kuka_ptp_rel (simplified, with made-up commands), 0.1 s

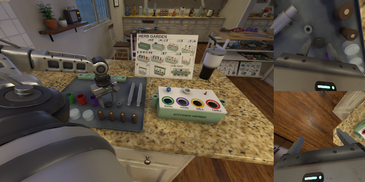R joints 152 57 -126 97 -57 105 -145, 380 -319 340, 0 0 -100, 0 100 0, 110. L joints 67 105 -86 122 86 -72 102, 263 448 34, -1 -1 -100, -100 10 1, 54. Torso joints 472. Base. Head 46 40. Camera 99 61 439, 53 55 -64, 72 -69 0

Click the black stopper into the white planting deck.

L: PTP_REL {A1 -0.11, A2 -0.08, A3 -0.14, A4 -0.08, A5 -0.12, A6 0.22, A7 0.03}
